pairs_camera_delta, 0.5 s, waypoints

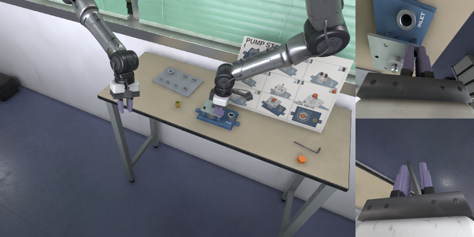R -196 -39 928, -8 89 45, -89 14 -44, 20. L 173 -32 1029, 0 69 73, -36 68 -64, 8. Base. Camera 798, 0 -69 -73

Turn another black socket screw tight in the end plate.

R: position x=-1 y=+0 z=+0 | L: position x=-1 y=+0 z=+0 rotation rx=+0.1 ry=+46.0 rz=+49.4 grip=-8
